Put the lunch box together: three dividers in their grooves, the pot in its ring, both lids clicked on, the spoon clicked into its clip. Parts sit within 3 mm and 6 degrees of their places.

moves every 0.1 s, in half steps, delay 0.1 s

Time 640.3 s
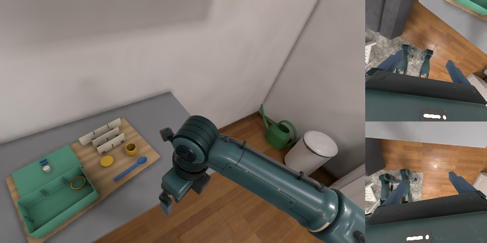C547 R509617297500600500566500575110e571571256 L428612236500600501566499575110e399570167

hold
B501499499
B503496496
B506493493
B510489489
B513485485
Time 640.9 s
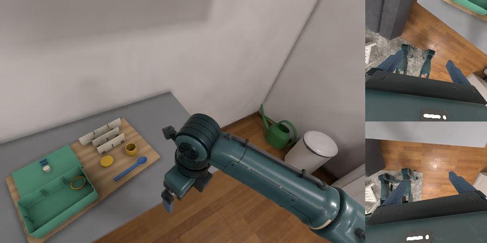C547 R511617299500600500567500574110e572571257 L429612238500600501567499574110e399570170

B516481482
B518478479
B521476476
B523473473
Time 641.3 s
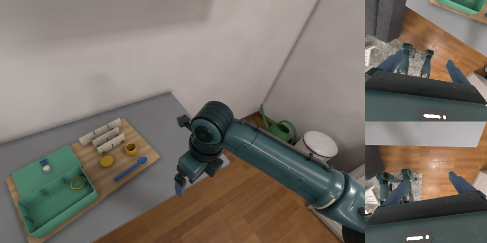C547 R517617306500600500570500571110e578571263 L433612250500600501570499571110e400570185

B525470471
B527467468
B529465466
B530464465
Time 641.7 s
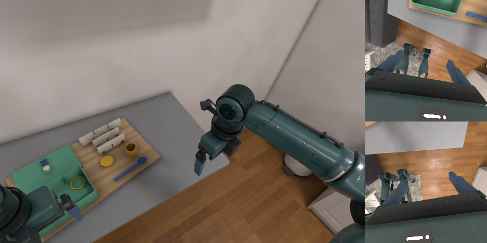C547 R532617322500600500577500564110e588571272 L443612274500600501577499564110e404570211

B531463464
B532461462
B533460461
B533460461
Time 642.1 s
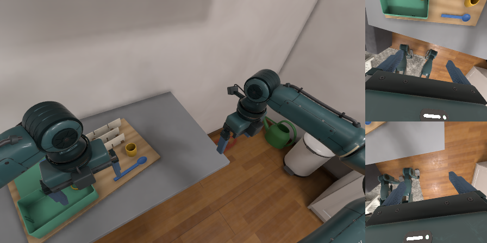C547 R552616338500600500584500555110e601571283 L457612301501600501584499555110e412570242

B532461462
B532461462
B532462463
B531463464
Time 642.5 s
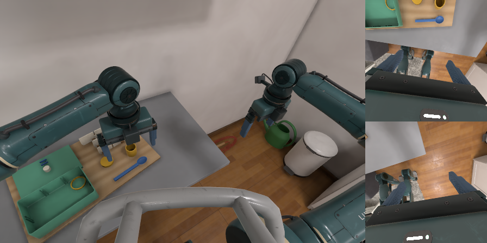C547 R574617353500600500590500545110e617571292 L476612327501600500590499545110e423570274

B529464465
B528466467
B526468469
B524471472
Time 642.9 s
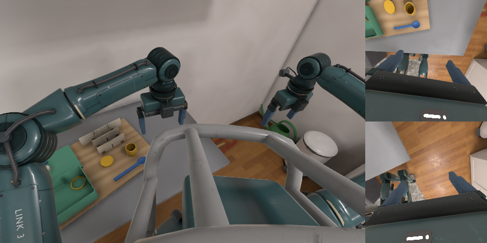C547 R596617364500600499594500535110e631571299 L495612348501600500594499535110e437570301

B522474474
B520477477
B517480480
B514483484
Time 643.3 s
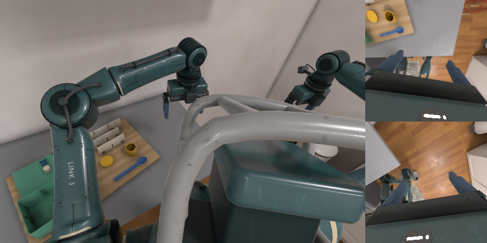C547 R611617370500600499596500528110e643571303 L510612362501600500596499528110e450570321

B511487487
B509491490
B506494494
hold
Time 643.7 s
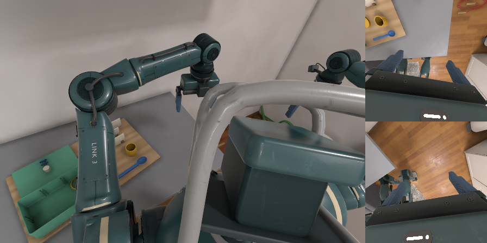C547 R622617374500600499597500523110e649571305 L520612370501600500597499523110e457570331

hold
hold
hold
hold
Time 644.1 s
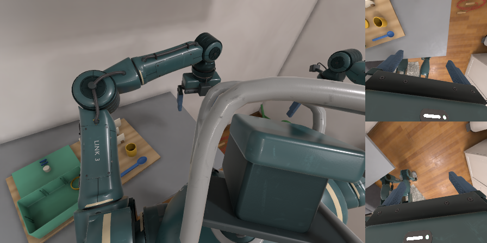C547 R622617374500600499597500523110e650571305 L521612371501600500597499523110e458570332

hold
hold
L479506504500502500460
L457512507500504500460
L434518510500510500460
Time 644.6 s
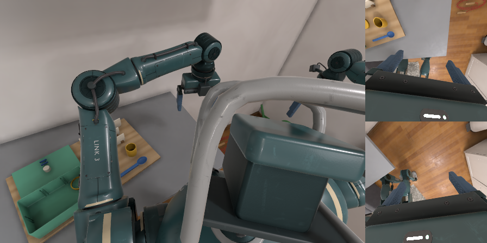C547 R623617374500600499597500523110e650571305 L519613371501600500598499522107e456571332

L417524514500514500460
L406528515500518500460
L401528515500524500460e430522480
L401526515497528501460e436522476
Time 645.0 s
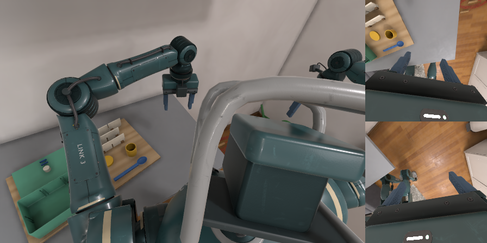C547 R622617374500600499597500523110e650571305 L502618374501600501599499512071e442576329

L400526517499532502462e441526476
L400528517500534500500e442530474
L401528515500534500500
L401528515499534502500
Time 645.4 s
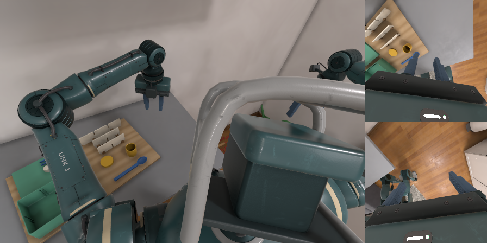C547 R622617374500600499597500523110e650571305 L480624378501600500599499489035e429581324

L401528515499534502500
L401528515500534500500
L403528516500534500500e466524474
L403532516500534500500e471520476
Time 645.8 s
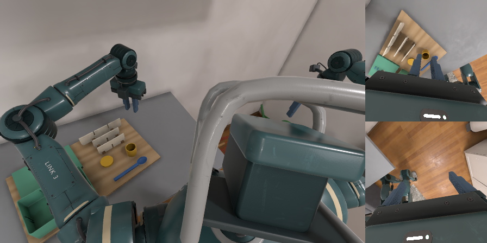C547 R622617374500600499597500523110e650571305 L459630381501600500593499464024e419588318

L405538517500534500500e476522480
L409546517502532501500e479526484
L415554515502530501500e482528487
L423564512500526500500
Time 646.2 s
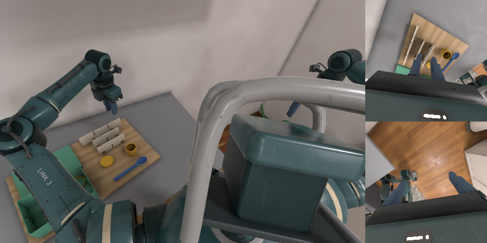C547 R622617374500600499597500523110e650571305 L438638385501600500581499442024e413593314

L434574510499522502500
L455578508501516503500
L472572505502512501500
L486554502
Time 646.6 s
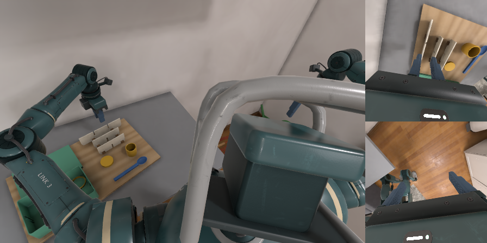C547 R622617374500600499597500523110e650571305 L424654387500600500570500429024e411601313

L496536500500502500500
L500516500
hold
L502500501
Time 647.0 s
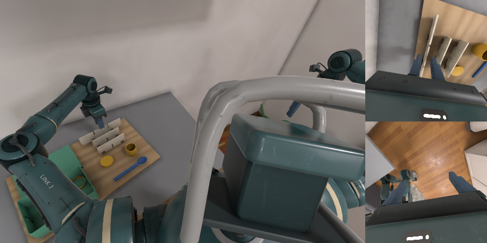C547 R622617374500600499597500523110e650571305 L422662387500600500568500427024e410605313

hold
hold
hold
L499512497
L498524495500502500500
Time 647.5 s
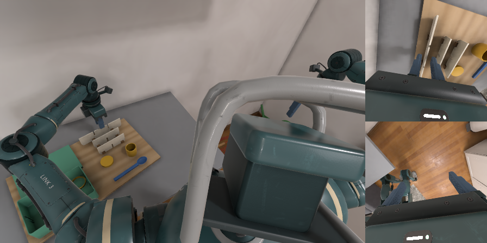C547 R622617374500600499597500523110e650571305 L422662387500600500568500427024e410605313

L498534495e498506499
L499536497
L500528500
L500520500
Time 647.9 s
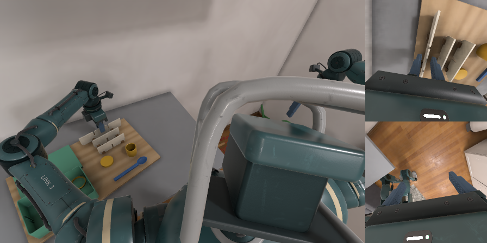C547 R622617374500600499597500523110e650571305 L422669387500600500568500426024e410607313

L500510500
hold
hold
L500498500500500500476
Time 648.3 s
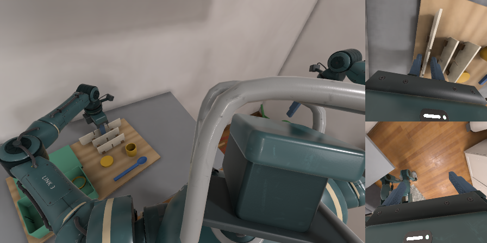C547 R622617374500600499597500523110e650571305 L422672387500600500568500426024e410608313

hold
L500500500
hold
hold
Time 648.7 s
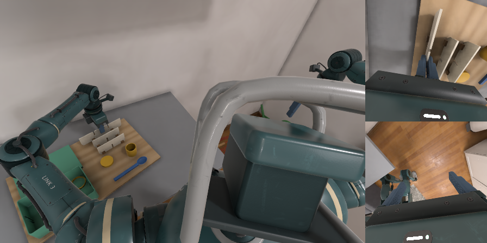C547 R622617374500600499597500523110e650571305 L422672387500600500568500426004e410608313

hold
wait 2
L500484500
L500464500
L500442500
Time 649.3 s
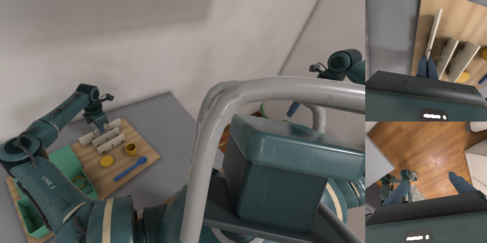C547 R622617374500600499597500523110e650571305 L422671387500600500568500426003e410608313

L500428496
L494428469
L490440439
L486462413500500500500e457480420
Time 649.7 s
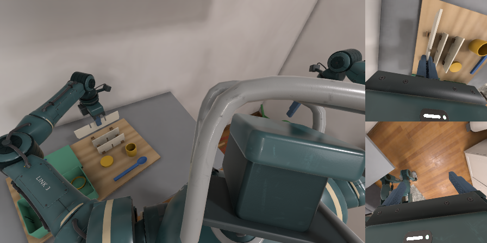C547 R622617374500600499597500523110e650571305 L421656384500600500568500426003e408602310

L485482401
L484496394
L482500393
L482500393
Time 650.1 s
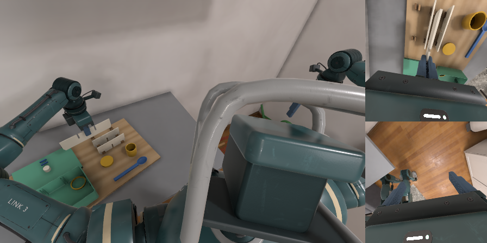C547 R622617374500600499597500523110e650571305 L418651363500600501568501426003e399601290

L484500394
L484502394
L484502394
L484502394
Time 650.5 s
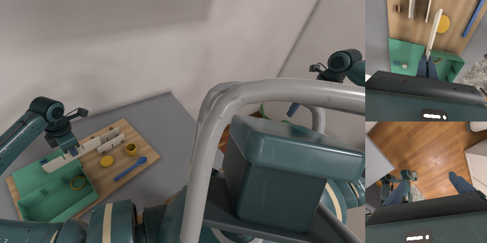C547 R622617374500600499597500523110e650571305 L414651340499600501568501426003e395605268

L483502396
L485504406
L488510418
L492514444
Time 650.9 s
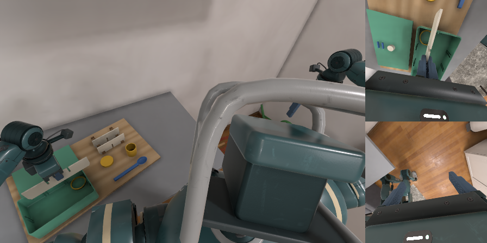C547 R622617374500600499597500523110e650571305 L410651318499600501568501426003e397611245

L494516469
L497510488
hold
hold
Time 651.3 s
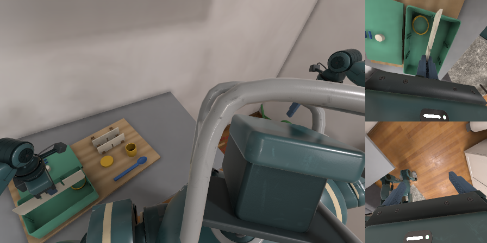C547 R622617374500600499597500523110e650571305 L409654310500600500568501426003e401613237

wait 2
L498510499
L498520499499500497500e502510495
L498524499e502508496
L498524499
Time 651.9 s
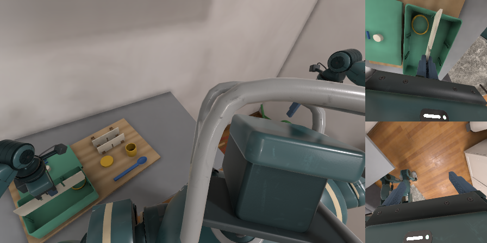C547 R622617374500600499597500523110e650571305 L409656310500600500568500426003e401614236

L501530498
L500536500
L500540500
L500540500
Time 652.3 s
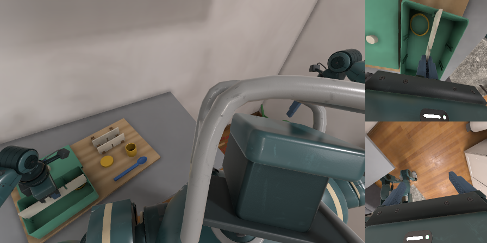C547 R622617374500600499597500523110e650571305 L409663310501600500568499426003e401614235

L500532500
L500524500
L500512500
hold
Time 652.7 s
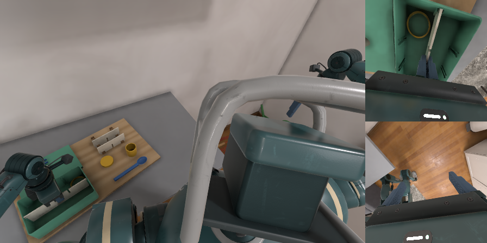C547 R622617374500600499597500523110e650571305 L409670310501600500568499426003e401613235

hold
L501502498500500500521
hold
hold
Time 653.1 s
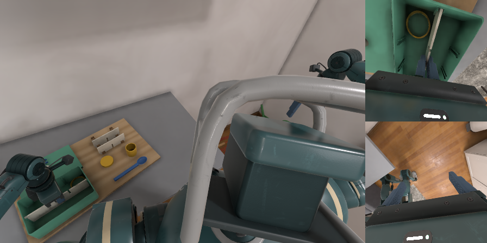C547 R622617374500600499597500523110e650571305 L409671310500600499568499426011e401613235

hold
hold
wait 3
L499476502
L499454506
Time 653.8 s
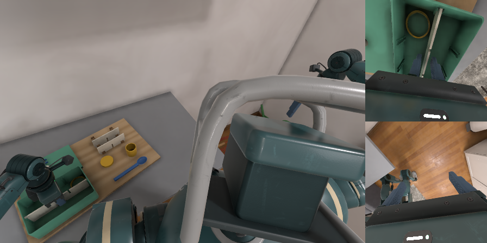C547 R622617374500600499597500523110e650571305 L409671310500600500568499426024e401613235

L508446527
L515450555
L521466581
L524486598
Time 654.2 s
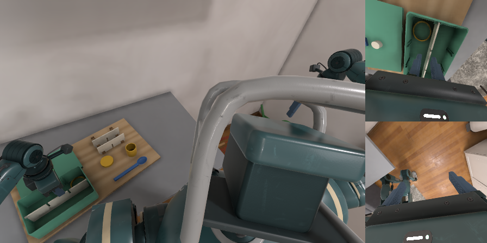C547 R622617374500600499597500523110e650571305 L410660316500600500568500426024e398612242

L527496606
L527500606
L527500606502500501500e502478608
L525500605e512476610
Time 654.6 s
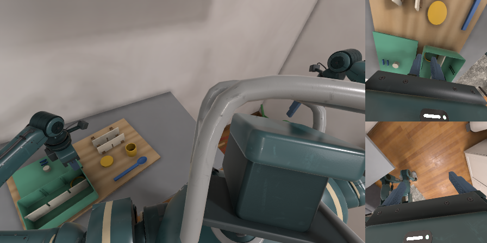C547 R622617374500600499597500523110e650571305 L416658338501600499568499426024e395607266

L525500605e519480605
L526502604e527484602
L523504596
L520506583
